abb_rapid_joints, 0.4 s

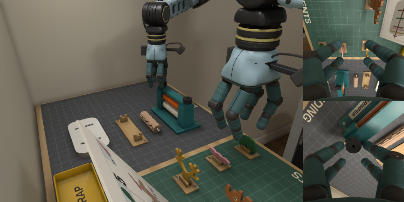R joints 44 51 -67 107 60 -85 -17, 420 -209 109, 0 0 -100, 36 93 0, 31, tips 18 -23 131, 19 24 131, -19 23 131, -19 -23 131. L joints 45 62 -63 134 -114 93 85, 337 201 191, 0 0 -100, 94 33 0, 39, tips 19 28 131, 19 -27 131, -19 -28 131, -19 28 131. Torso joints 815. Base. Camera 534 510 411, -11 -88 -46, -99 14 -3
T_ROB_R: MoveAbsJ [44.3,50.7,-66.9,107.2,59.7,-84.8,-17.1], vmax, fine, tool0;
T_ROB_R: g_MoveTo 30.8;
T_ROB_R: Set_thumb [18.1,-23.3,131.1];
T_ROB_R: Set_index [18.6,23.8,131.3];
T_ROB_R: Set_middle [-18.6,23.3,130.7];
T_ROB_R: Set_ring [-18.6,-23.1,130.7];
T_ROB_L: MoveAbsJ [44.6,62.3,-62.5,133.5,-113.9,93.3,85.1], vmax, fine, tool0;
T_ROB_L: g_MoveTo 39.3;
T_ROB_L: Set_thumb [18.5,28.0,130.8];
T_ROB_L: Set_index [18.6,-27.5,130.8];
T_ROB_L: Set_middle [-18.6,-27.7,130.8];
T_ROB_L: Set_ring [-18.6,28.0,130.9];
Set_torso [814.9];
Set_base [0.0,0.0,0.0];

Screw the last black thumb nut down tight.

T_ROB_R: MoveAbsJ [51.4,49.4,-75.9,107.5,61.8,-82.4,-77.6], vmax, fine, tool0;
T_ROB_R: g_MoveTo 30.6;
T_ROB_R: Set_thumb [18.1,-23.1,131.1];
T_ROB_R: Set_index [18.6,23.6,131.2];
T_ROB_R: Set_middle [-18.6,23.6,130.8];
T_ROB_R: Set_ring [-18.6,-22.7,130.4];
T_ROB_L: MoveAbsJ [44.5,62.3,-62.6,133.5,-114.0,93.2,85.1], vmax, fine, tool0;
T_ROB_L: Set_thumb [18.5,28.2,130.8];
T_ROB_L: Set_index [18.6,-27.7,130.8];
T_ROB_L: Set_middle [-18.6,-27.6,130.8];
T_ROB_L: Set_ring [-18.6,28.2,130.9];
Set_base [-0.1,-0.2,0.0];
